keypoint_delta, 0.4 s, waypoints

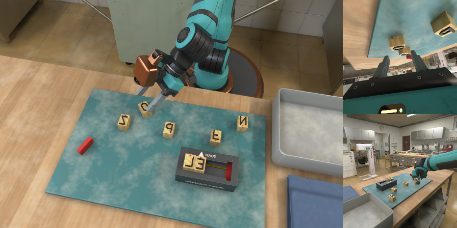R -75 674 516, -63 69 -35, 49 0 -87, 58. Camera 745, 0 82 57, 100 -1 0

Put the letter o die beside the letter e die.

R498529499500500502498500501
